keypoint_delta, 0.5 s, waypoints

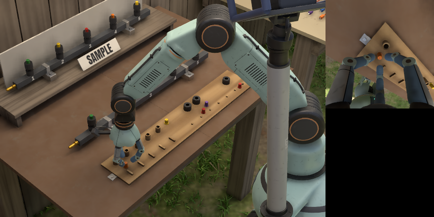R -98 1262 1217, 0 100 0, 48 0 88, 28, tips 0 -21 146, 19 11 146, -19 11 146. Base. Camera 2109, 1 65 76, 100 -2 0

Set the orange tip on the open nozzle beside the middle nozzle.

R500522500510499519489499481t500511496i487493495m512492495 B500500500
